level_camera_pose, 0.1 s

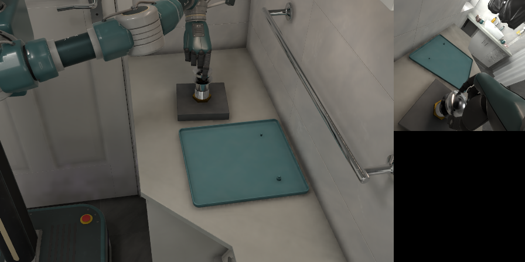R 26 743 1091, 1 100 1, 12 1 -99, 37, tips 16 12 124, 14 83 125, 6 45 65, -10 42 58, -22 41 52. Base. Camera 879, 1 67 74, 100 -1 0
R506686523501600501512501401037t500500500i500500500m500500500r500500500l500500500 B500500500

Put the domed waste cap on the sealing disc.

R506686523500600501546501411040t499497500i500502500r500499501
